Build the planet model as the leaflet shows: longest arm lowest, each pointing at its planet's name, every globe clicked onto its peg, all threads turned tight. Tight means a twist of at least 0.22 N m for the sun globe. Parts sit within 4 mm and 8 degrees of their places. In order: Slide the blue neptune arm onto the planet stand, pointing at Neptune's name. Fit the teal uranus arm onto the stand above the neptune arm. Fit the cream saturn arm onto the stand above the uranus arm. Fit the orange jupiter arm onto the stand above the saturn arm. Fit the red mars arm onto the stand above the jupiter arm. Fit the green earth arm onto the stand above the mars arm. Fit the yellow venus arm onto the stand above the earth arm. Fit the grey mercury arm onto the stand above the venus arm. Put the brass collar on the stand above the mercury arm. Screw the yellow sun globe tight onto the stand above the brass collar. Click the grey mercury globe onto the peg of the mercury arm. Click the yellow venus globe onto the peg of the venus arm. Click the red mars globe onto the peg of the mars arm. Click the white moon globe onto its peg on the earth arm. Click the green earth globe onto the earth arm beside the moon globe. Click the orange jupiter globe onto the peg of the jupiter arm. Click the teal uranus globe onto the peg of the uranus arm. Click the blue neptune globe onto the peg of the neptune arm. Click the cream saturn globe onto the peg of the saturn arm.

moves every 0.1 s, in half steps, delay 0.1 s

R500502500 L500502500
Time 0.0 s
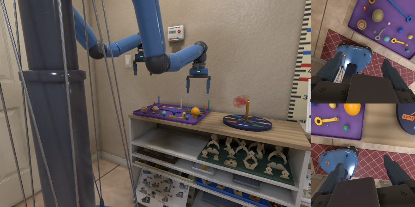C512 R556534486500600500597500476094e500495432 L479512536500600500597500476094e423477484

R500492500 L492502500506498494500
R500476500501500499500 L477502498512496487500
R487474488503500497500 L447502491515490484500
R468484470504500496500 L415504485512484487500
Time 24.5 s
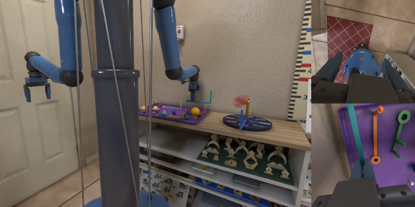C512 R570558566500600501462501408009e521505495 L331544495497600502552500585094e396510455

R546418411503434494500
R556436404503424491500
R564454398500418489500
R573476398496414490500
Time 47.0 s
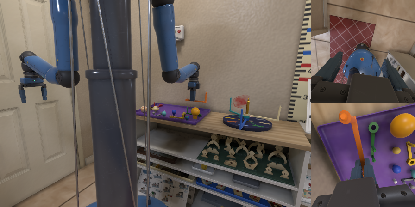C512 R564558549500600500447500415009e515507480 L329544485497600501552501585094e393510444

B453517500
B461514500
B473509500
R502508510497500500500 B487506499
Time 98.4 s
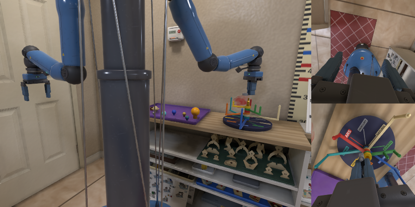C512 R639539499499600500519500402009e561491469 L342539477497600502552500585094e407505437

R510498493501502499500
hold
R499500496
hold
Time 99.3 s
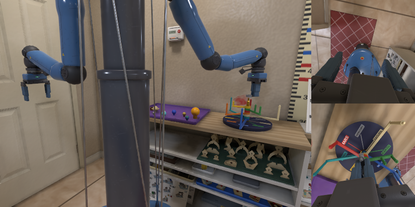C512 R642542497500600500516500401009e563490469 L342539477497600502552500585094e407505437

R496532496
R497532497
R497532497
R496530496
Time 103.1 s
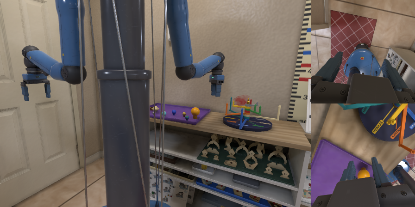C512 R588546526501600500522500402040e529503467 L342539477497600502552500585094e407505437

R381524560501496501500
R381524560500496503500
R381522560501496501500
R381522560501496501500
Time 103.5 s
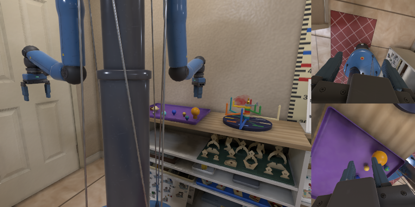C512 R566550538500600500524500403040e523504467 L342539477497600502552500585094e407505437

R381524560501496501500
R382522562501496501500
R381522560501496501500
R381522560501496501500
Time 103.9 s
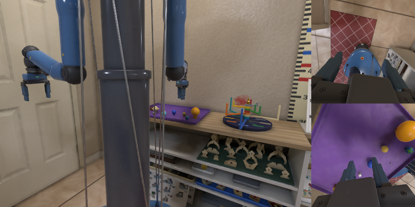C512 R541555552500600500527500404040e519503470 L342539477497600502552500585094e407505437

R381522560500496500500
R382522562501496501500
R382522562501496501500
R384520560
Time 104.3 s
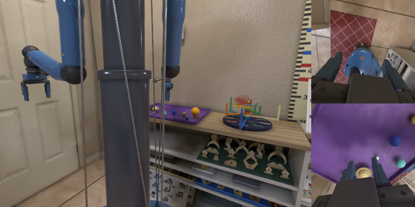C512 R515560566500600500530500405040e514501481 L342539477497600502552500585094e407505437

R389520557501496501500
R410516544
R444508527
R471504513
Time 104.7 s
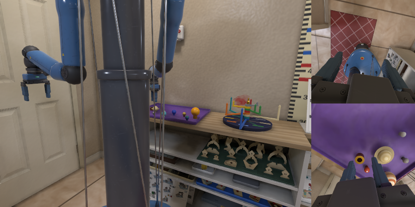C512 R493564578500600500532500405040e505493497 L342539477497600502552500585094e407505437

R483502506
R490500502
hold
R497500497
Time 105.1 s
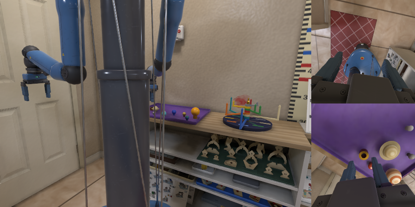C512 R491564579500600500532500405040e504492498 L342539477497600502552500585094e407505436

hold
hold
R499504496 L499508499
R499516496e507504521 L499518499e508516494
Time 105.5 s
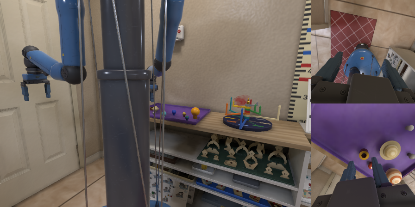C512 R491564579500600500532500405040e504492498 L342539477497600502552500585094e407505436

R499526496e507516521 L497528497e507528496
R497524497e509518520 L497528497e507528496
R499512499e507504521 L496516499e507516496
hold
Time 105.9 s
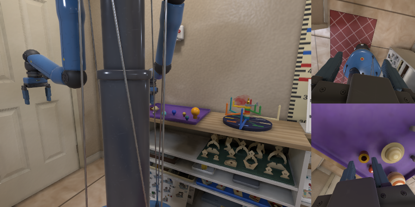C512 R491569579500600500532500405040e504497498 L342544477497600502552500585094e407511436

hold
hold
hold
R496516493500498500500
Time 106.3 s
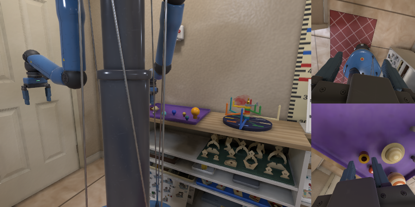C512 R491569579500600500532500405040e504497499 L342544477497600502552500585094e407510436

R494534492
R496544493
R497544494
R499530496
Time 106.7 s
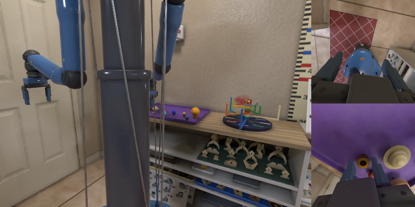C512 R491578578500600500533500406040e504496500 L342544477497600502552500585094e407510436

R499516496
hold
R499500496
hold
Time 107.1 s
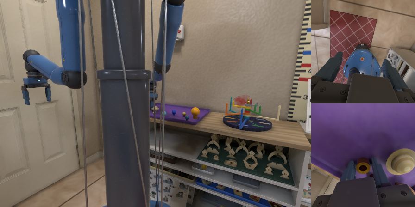C512 R491580578500600500533500406040e504496501 L342544477497600502552500585094e407510436

hold
R499498496499500499460
hold
hold
hold
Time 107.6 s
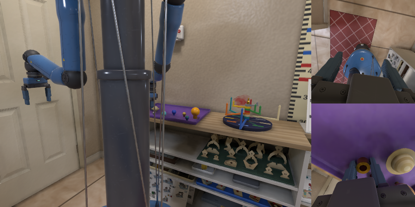C512 R491580578500600499533499406029e504495501 L342544477497600502552500585094e407510436

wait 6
R500498497
hold
hold
hold
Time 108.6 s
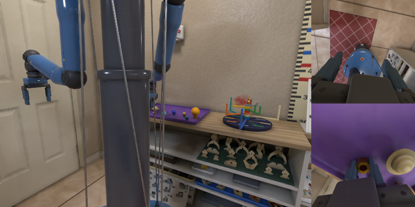C512 R491580578500600499533499406028e504495502 L342544477497600502552500585094e407510436

R499494496 L497500497
R499480496e507470518 L497486497e508482494
R499464496e507452518 L497468497e507464496
R499452496e507446518 L497458497e507458496
R498450493e507452515 L497456497e506460497
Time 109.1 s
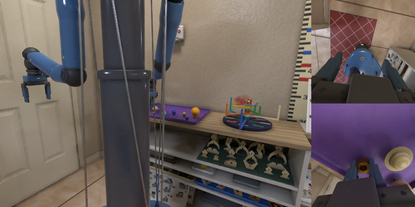C512 R491575578500600500533500406028e504490501 L342538477497600502552500585094e407504437

R497456494e507450518 L497460497e506462497
R499464496e506448523 L496468499e510462496
R499476496e506444528 L497480500e513462493
hold
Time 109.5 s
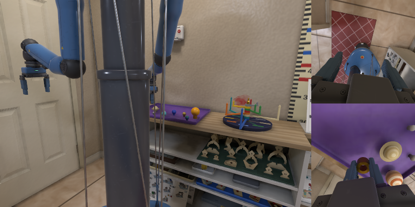C512 R491566578500600499533499406028e504484501 L342530477497600502552500585094e407498437

hold
hold
hold
R499496496
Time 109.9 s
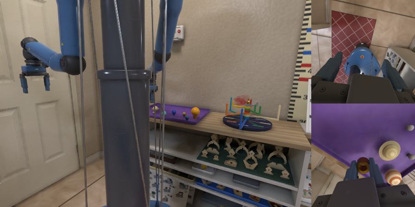C512 R491565578500600499533499406028e504480501 L342529477497600502552500585094e407495436

R504496493
R518494484
R540490472
R570484456
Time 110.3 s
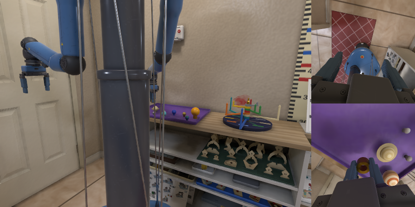C512 R496564576500600499533499406028e506484497 L342529477497600502552500585094e407495437

R592480442
R605478434
R609476433501500499500
R610476431
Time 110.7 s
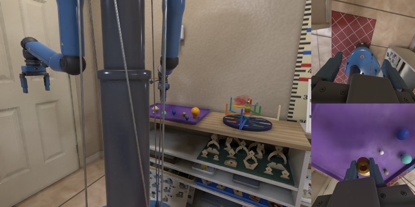C512 R515560564500600500533500406028e513490484 L342529477497600502552500585094e407495437

R610478431
R609478433
R609478433
R612476433
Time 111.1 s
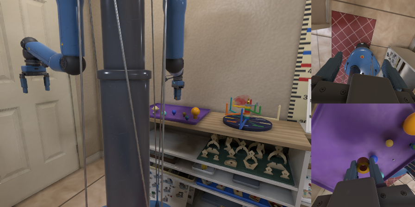C512 R543554548500600501533501406028e518494467 L342529477497600502552500585094e407495437

R612476433
R610478431
R612478433
R612476433
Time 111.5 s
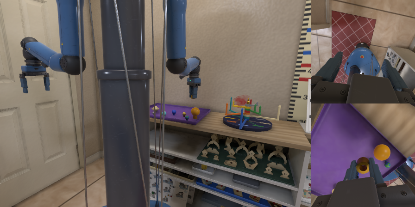C512 R568549533500600501533501406028e521495463 L342529477497600502552500585094e407495437

R612476433
R612476433
R612476433
R612476433
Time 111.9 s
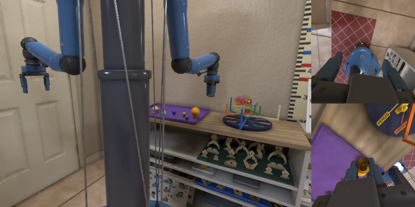C512 R592543519500600501533501406028e528494464 L342529477497600502552500585094e407495437

R613476431
R613478431
R612484433
R606490436
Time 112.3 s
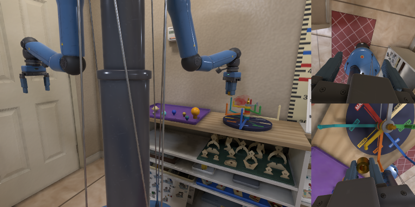C512 R617539505500600501533501406028e542490466 L342529477497600502552500585094e407495437

R589494444
R559496462
R532496478
R515496487
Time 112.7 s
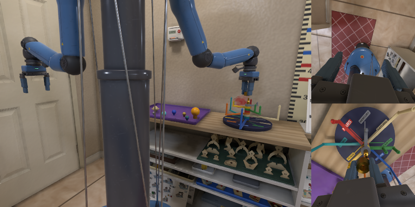C512 R632539496500600500533500406028e552486466 L342529477497600502552500585094e407495437

R507498493
hold
hold
R496506496
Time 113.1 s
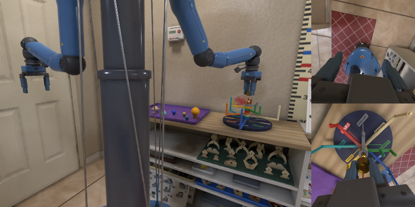C512 R633539496500600500533500406028e553486466 L342529477497600502552500585094e407495437

R494516494
R494524494
R496530496
R497532497500502500500
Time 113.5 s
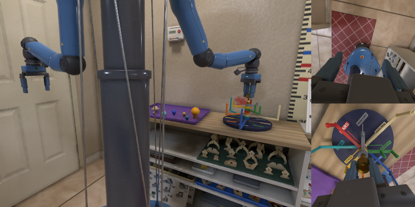C512 R632544495500600500533500406028e553486466 L342529477497600502552500585094e407495437

R497530497
R497524497
R497518497
R496514496
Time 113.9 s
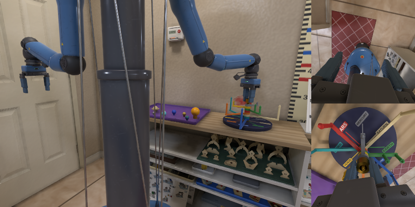C512 R632549495500600500532500405028e553486466 L342529477497600502552500585094e407495437

R496510496
R496506496
hold
hold
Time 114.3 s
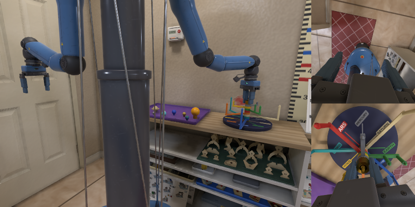C512 R632551495500600500532500405028e553486466 L342529477497600502552500585094e407495437

R497500497501500501540
hold
hold
hold
hold
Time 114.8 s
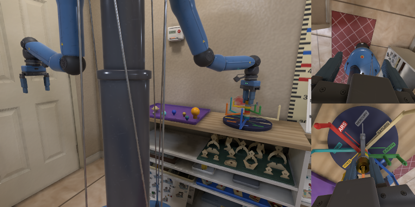C512 R632551495499600500532501405043e553486466 L342529477497600502552500585094e407495437

hold
hold
hold
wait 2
R497498497
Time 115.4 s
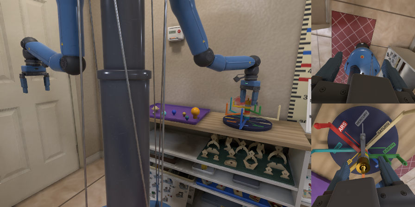C512 R632551495499600500532501405068e553486466 L342529477497600502552500585094e407495437

hold
R497490497
R499474496
R490456499500494500500
R476442505500488500500
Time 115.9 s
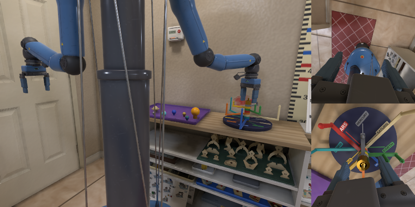C512 R632547495500600500533501405068e553486466 L342529477497600502552500585094e407495437

R451448514500474500500
R421472524500456500500
R399490533500442500500
R385498539500434500500
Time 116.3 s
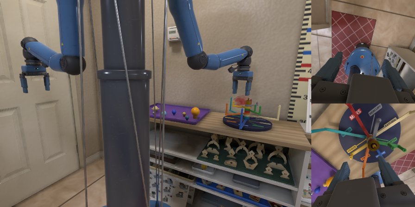C512 R617538501500600500561500421068e541491465 L342529477497600502552500585094e407495437

R378502541500430500500
R376504542501430501500
R378510541501430501500
R379522539499432501500
